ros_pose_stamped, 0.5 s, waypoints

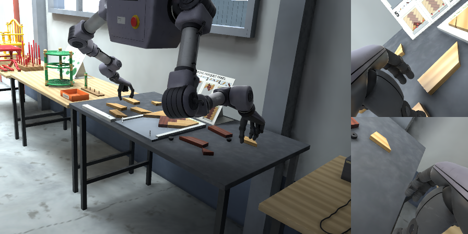R 292 -330 145, 0 0 -100, 100 0 0, 56, tips 15 11 124, 24 82 125, 5 82 125, -11 40 66, -27 38 59. L 347 606 90, 10 -1 -99, -99 10 -10, 57, tips 15 -11 125, 24 -83 126, 5 -83 126, -11 -40 66, -27 -37 59. Base. Camera -800 -1013 613, 67 68 -30, 73 -68 7
right_pose: {position: {x: 0.2922, y: -0.3303, z: 0.1447}, orientation: {x: -0.707, y: -0.707, z: 0.001, w: 0.000}}
right_gripper: {position: 0.0559}
right_thumb: {thumb_x: 0.0151, thumb_y: 0.0111, thumb_z: 0.1240}
right_index: {index_x: 0.0237, index_y: 0.0818, index_z: 0.1253}
right_middle: {middle_x: 0.0050, middle_y: 0.0822, middle_z: 0.1255}
right_ring: {ring_x: -0.0113, ring_y: 0.0402, ring_z: 0.0660}
right_little: {little_x: -0.0271, little_y: 0.0378, little_z: 0.0591}
left_pose: {position: {x: 0.3470, y: 0.6058, z: 0.0902}, orientation: {x: -0.669, y: 0.742, z: -0.039, w: 0.033}}
left_gripper: {position: 0.0570}
left_thumb: {thumb_x: 0.0151, thumb_y: -0.0110, thumb_z: 0.1245}
left_index: {index_x: 0.0237, index_y: -0.0829, index_z: 0.1257}
left_middle: {middle_x: 0.0050, middle_y: -0.0831, middle_z: 0.1256}
left_ring: {ring_x: -0.0113, ring_y: -0.0401, ring_z: 0.0661}
left_little: {little_x: -0.0270, little_y: -0.0372, little_z: 0.0590}
base: {forward: 0.0000, left: 0.0000, turn_left: 0.000}

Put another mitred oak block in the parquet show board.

right_pose: {position: {x: 0.2924, y: -0.3306, z: 0.1448}, orientation: {x: -0.707, y: -0.707, z: 0.001, w: 0.000}}
right_gripper: {position: 0.0562}
right_thumb: {thumb_x: 0.0147, thumb_y: 0.0111, thumb_z: 0.1240}
right_index: {index_x: 0.0233, index_y: 0.0816, index_z: 0.1253}
right_middle: {middle_x: 0.0050, middle_y: 0.0816, middle_z: 0.1255}
right_ring: {ring_x: -0.0114, ring_y: 0.0401, ring_z: 0.0658}
right_little: {little_x: -0.0273, little_y: 0.0378, little_z: 0.0587}
left_pose: {position: {x: 0.3374, y: 0.6829, z: 0.0731}, orientation: {x: -0.748, y: 0.663, z: -0.023, w: 0.024}}
left_thumb: {thumb_x: 0.0152, thumb_y: -0.0110, thumb_z: 0.1245}
left_index: {index_x: 0.0233, index_y: -0.0823, index_z: 0.1257}
left_middle: {middle_x: 0.0050, middle_y: -0.0833, middle_z: 0.1256}
left_ring: {ring_x: -0.0115, ring_y: -0.0405, ring_z: 0.0655}
left_little: {little_x: -0.0272, little_y: -0.0371, little_z: 0.0591}
